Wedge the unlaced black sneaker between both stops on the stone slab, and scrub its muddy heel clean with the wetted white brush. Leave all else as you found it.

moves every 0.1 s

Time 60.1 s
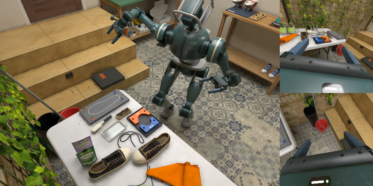C544 R443677588433574490463479590110e498659663 L603700474403507477477510597110e680743540

hold
B504500499
B514499497
B527497495
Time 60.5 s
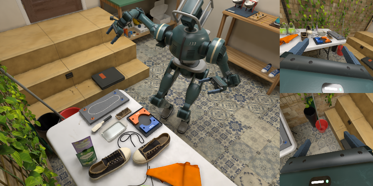C544 R441677586433574491464479591110e497659662 L600700471403507477478510597110e679743537

B540495493
B550495491
B556494489
B559494488
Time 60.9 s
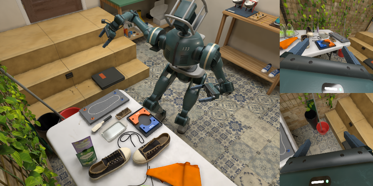C544 R429677575433574492466479592110e486659649 L585700456402507480480509598110e664743519

B560494489
B556494490
B550494490
B541495492
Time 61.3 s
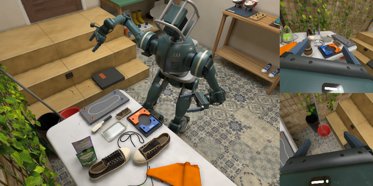C544 R410677560433574495469478593110e472659633 L562700435402507483484510598110e646743498

B529497494
B515499497
hold
hold
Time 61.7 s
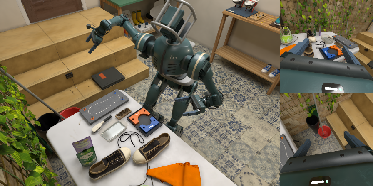C544 R407677557433574495470478593110e468659628 L557700431402507484485510598110e639743490

hold
hold
hold
hold
R502503495500500500460 L505500497500498500500
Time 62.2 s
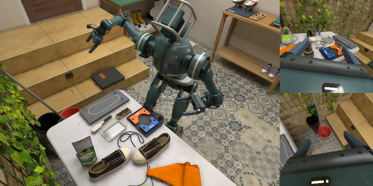C544 R407677557433574495470479593110e468659628 L558700431402507484485510598110e640743491

R505507488500499499460 L511500494500495500500
R509511480499498498460 L519500490500492500500
R513516473499497497460 L525500487500489500500
R516520465499497497460 L528500486500488500500
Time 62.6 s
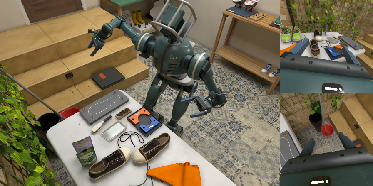C544 R412683547435576492466480592076e462660624 L567700426405507471471509595110e640743496

R519523459499497497460 L528500488500489500500
R521525456499496496500 L522500491500491500500
R521524457498496496500 L514500494500494500500
R523523458498496496500e466549444 L507500497500497500500
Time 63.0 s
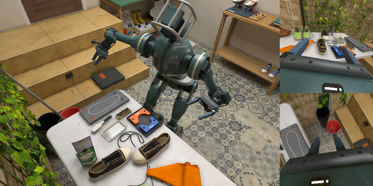C544 R421694528440579487460485591041e443677606 L575700422409508460460510591110e640743501

R525522457499496497500e474536446
R527521457499496498500e481521450
R529519458499496498500e486508453
R531518459499495498500e490500455
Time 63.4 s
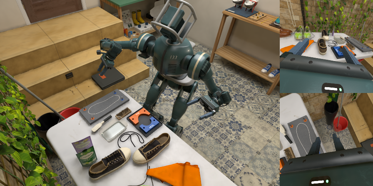C544 R431702512443581483455487588041e434687584 L576700422409507459460510591110e640743501

R532517460499495498500e492498456
R532516460498496498500e495498454
R534515460498496498500e498499452
R536514462499496498500e501496452
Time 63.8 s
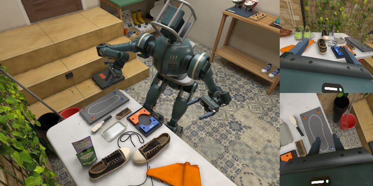C544 R448709492447582478449490585041e432686563 L576700422409507459460510591110e640743501

R537513464498495498500e505489454
R539512464498495498500e506483456
R540511465498496498500e510478454
R541509467497496499500e513476457
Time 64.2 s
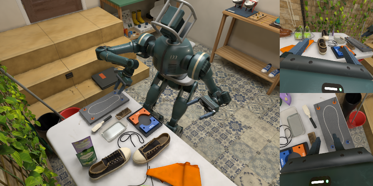C544 R465715476450582472443493582041e434680542 L576700422409508459460509591110e640743502

R543507469497495499500e517474457
R543506469497495499500e522470457 L500500500e498501500
R544506469497495499500e527468459
R544506470497496499500e531477460
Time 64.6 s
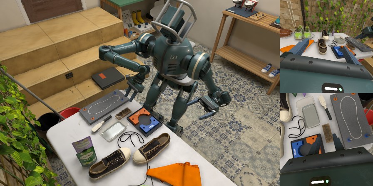C544 R484717462453581465438497578041e444667522 L576700422409507459460509591110e640743502

R542506472497496500500e530492463
R533513478498496500500e525504471
R523519484498497499500e516512481
R511518492e507512491
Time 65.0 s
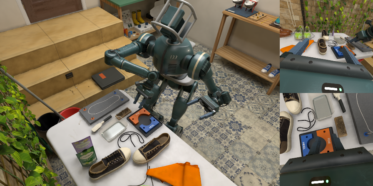C544 R497724453454580461435500576041e455667509 L576700422409507459460509591110e640743502

R503515498
R501508500
hold
hold
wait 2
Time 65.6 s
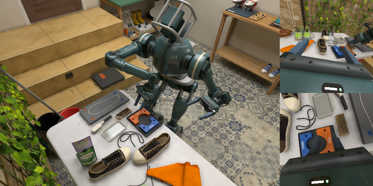C544 R498727453455580460434500575041e456669508 L576700422409507459460509591110e640743501

R500505500
R500511501
R500519501
R501525502
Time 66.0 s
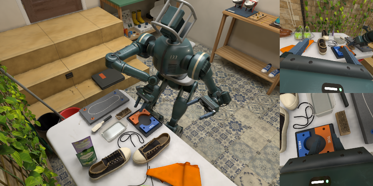C544 R498731454455580461434500575041e456672507 L576700422409507459460509591110e640743501

R501526502
R501524501
R501519500
R500515501
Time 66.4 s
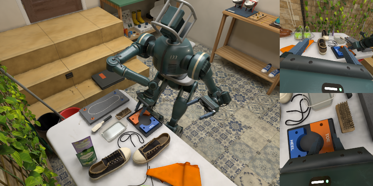C544 R498743454455580461434500576041e457678506 L576700422409507459460509591110e640743501

R500512500
R500510500500500500460
R500506500
hold
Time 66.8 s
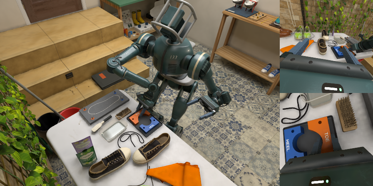C544 R498746454455580460434500575031e457680506 L576700422409507459460509591110e640743501

hold
R500499500
R500494500
R500487500
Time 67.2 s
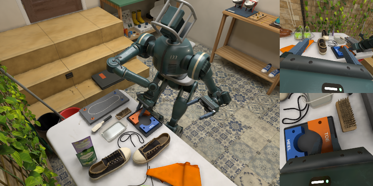C544 R498744454455580461434500575030e457680506 L575700422409507459460509591110e640743501

R500476500e498483502 Le499500500
R497468500500498500500
R486465499500492500500
R473467498500486500500
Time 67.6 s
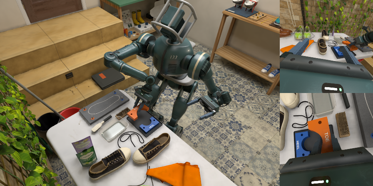C544 R494731454458580457428500570030e453672510 L576700422409507459460509591110e640743501

R461478498500481500500
R454490498500477501500
R452496498500475501500
R452497498500474500500
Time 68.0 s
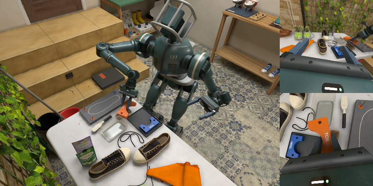C544 R474726453476580445409500541030e438668534 L576700422409507459460509591110e640743501

R452498498500474500500e481499557
R452498499500474501500e489497547
R456498499500476501500e494496535
R458498499500477500500e497498524
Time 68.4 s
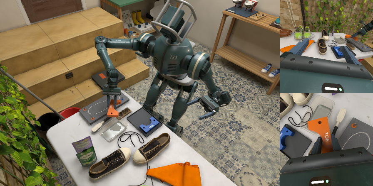C544 R456726453495580440400500508030e432667555 L576700422409507459460510591110e640743501

R460497499500478501500e498503516
R460498500500478501500e498510510
R459498500500478501500e498519503
R455497501500476501500e498528493
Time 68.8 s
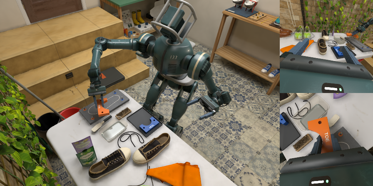C544 R435725453517580443404500472030e431671559 L576700422409507459460510591110e640743501

R455498502500475500500e500523482
R459499501500477500500
R462499500500479501500
R468506501499483501500
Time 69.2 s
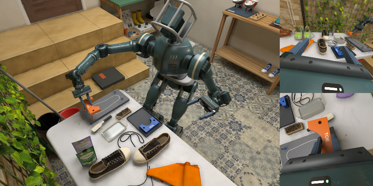C544 R419724453534580451417501444030e433678548 L576700422409507459460509591110e640743502

R476517501499488501500
R485520501500493501500
R494517500
R498511500
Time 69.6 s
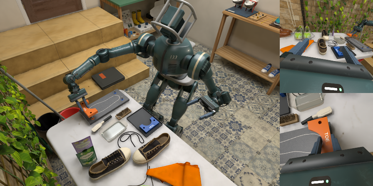C544 R412731453540580455425500434030e436682538 L576700422409507459460509591110e640743501

R499505500500500500500
hold
hold
hold
R500501500
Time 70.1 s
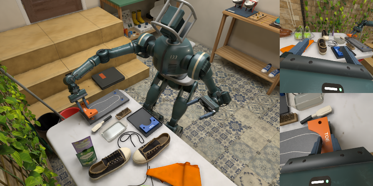C544 R412733453540580455425500434030e436683538 L575700422409507459460509591110e640743501

R501503499501500500500
R502504499502500500500
R502505499
R501505500
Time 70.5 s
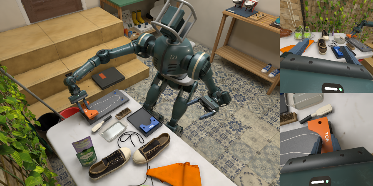C544 R413735453540581456425501434030e436684537 L576700422409507459460509591110e640743501

R500505500
R499505500
R500506500
R500506500
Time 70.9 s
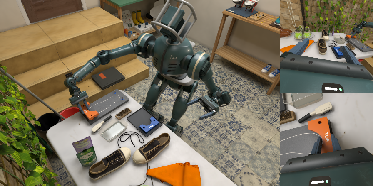C544 R413737453540581456425501434030e437685536 L575700422409507459460509591110e640743501

R501505500
R500505500
R500505499
R500506499
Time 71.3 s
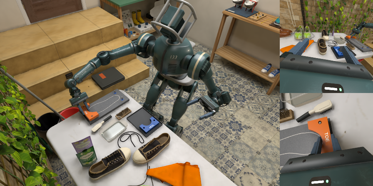C544 R413740453540581456425501434030e437686536 L575700422409507459460509591110e640743502

R501506500
R501505500
R500505499
R500506499
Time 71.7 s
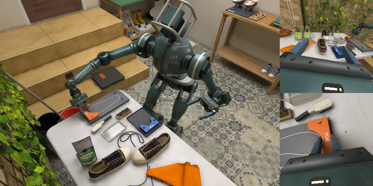C544 R413741453540580455425501434030e437687536 L576700422409507459460510591110e640743502

hold
hold
hold
R500500500500500500500
hold
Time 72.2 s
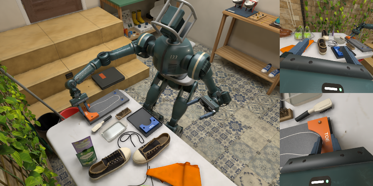C544 R413741453541580455425501434030e437687536 L576700422409507459460509591110e640743502

hold
hold
R500500499500500500512
hold
hold
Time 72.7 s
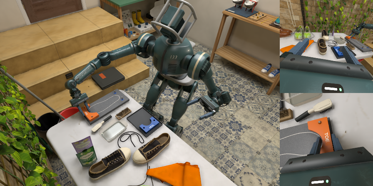C544 R413741453541580455425501434040e437687535 L576700422409507459460509591110e640743501

hold
R500499501
R500495501502500501500
R501487500
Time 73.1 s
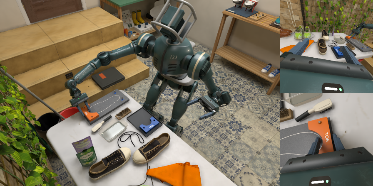C544 R413741453540580456425501434042e437687536 L575700422409507459460509591110e640743501

R504475499
R508469498500503500500
R520471494500509501500
R532477491500514501500
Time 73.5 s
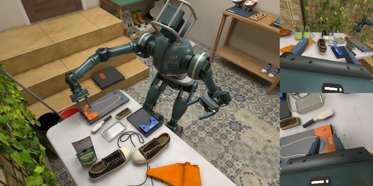C544 R417729451536581454421501439042e434681542 L575700422409507459460509591110e640743501

R541487489499518500500
R547497488499520500500
R551501488500521500500
R552501488500521499500
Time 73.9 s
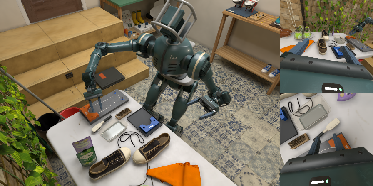C544 R437726446520581445407499464042e432676551 L575700422409507459460509591110e640743501

R551501488499521499500e503481490
R550501489499522499500e505480482 Le500500500
R550500489500522500500
R549501489500522500500
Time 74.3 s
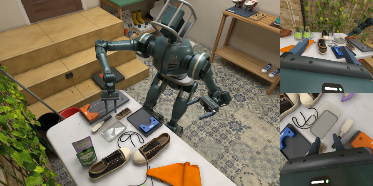C544 R459726441502581441400499496042e434668544 L575700422409507459460510591110e640743501

R548502489500522500500
R549501489499522499500
R549501489499522499500
R549501490500522500500e534498448
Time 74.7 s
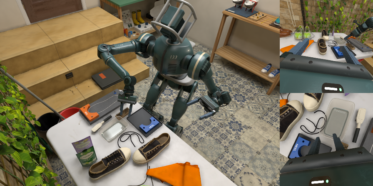C544 R478727437485581443403499524042e443667524 L575700422409507459460509591110e640743502

R549501490500522500500e542495448
R549501490499522500500
R549501491500522500500
R549502492500521500500
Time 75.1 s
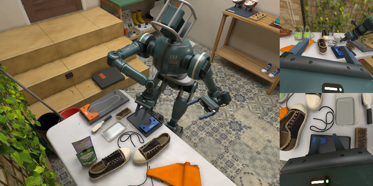C544 R503727432464580453419498558042e463667502 L575700422409508459460509591110e640743502

R544502493500518500500
R535504495500515500500
R521508497500509500500
R508511498499503500500
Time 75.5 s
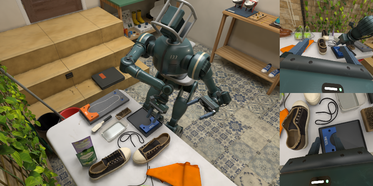C544 R518729430454580462434498575042e482670492 L576700422409507459460509591110e640743502

R501508499
R500503500
hold
hold
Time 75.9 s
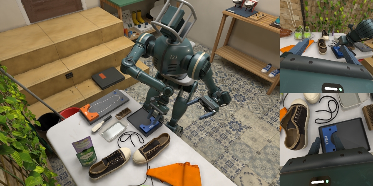C544 R518731429454580461434498575042e482671492 L576700422409507459460509591110e640743502

R499506500
R499513500
R499519500500500499500
R500523500499500499500
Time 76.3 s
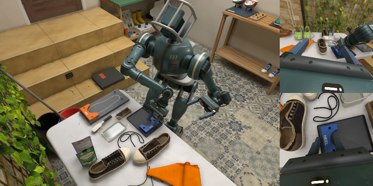C544 R518738430455580461434499575042e482674492 L576700422409507459460509591110e640743502

R499522500
R500517500
R500513500
R500511500500499500460
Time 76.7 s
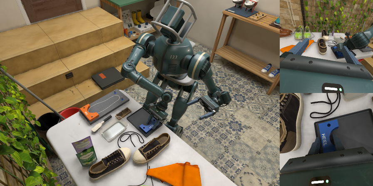C544 R518745430455580461434500575042e483679491 L576700422409507459460509591110e640743502

R500507500500499500460
R500502500500500500462
hold
R500499500
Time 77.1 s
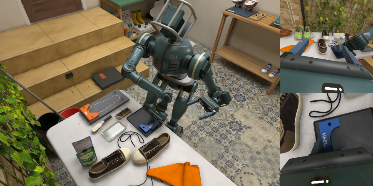C544 R518746430455580460434500575030e483680491 L576700422409507459460509591110e640743502

R500494500
R500487500
R500477500
R498469502500499500500
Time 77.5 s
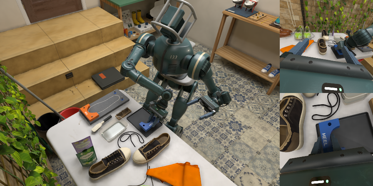C544 R518740430455580460434500575030e482677492 L576700422409507459460509591110e640743502

R492465510500493500500
R484466519500487500500
R476478527500481500500
R472490534500476500500
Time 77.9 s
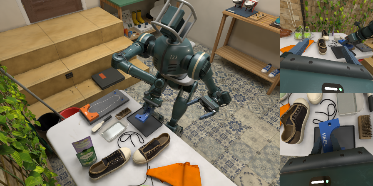C544 R510727439466580451418500557030e467667499 L576700422409507459460509591110e640743502

R470497537501475500500e444488547
R470498537501475500500e450489553
R471499538500474500500
R471499539500474501500
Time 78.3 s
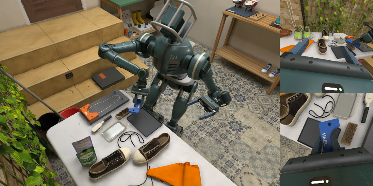C544 R498726454485580442403500526030e444664524 L576700422409507459460509591110e640743502

R470499539501475501500
R470499539501475500500e474498581
R470498539501474500500
R471498539501474501500e493501580
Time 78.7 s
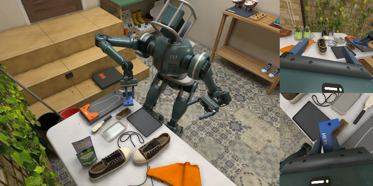C544 R484725474511580442402500482030e432664559 L575700422409507459460510591110e640743501

R473499536500477500500e502503569
R475498533500479500500
R475498533500479501500
R475500534500478501500
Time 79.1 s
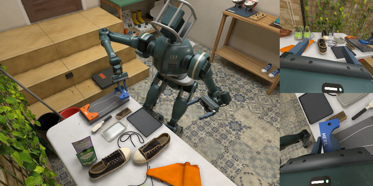C544 R473724489529580447412500452030e435668587 L576700422409507459460509591110e640743501

R477503532501479501500
R483513525501483500500
R489521516500489500500
R495520507
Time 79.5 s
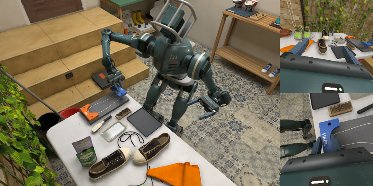C544 R466730498540579454425500434030e438673597 L575700422409507459460509591110e640743501

R498514502
hold
R500501500
hold
hold
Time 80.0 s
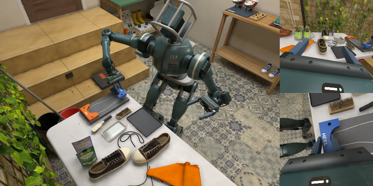C544 R466733498540580455425500434030e438674597 L576700422409507459460509591110e640743501

R500500500
R500503501500499501500
R500505501
R501505500
R500505500
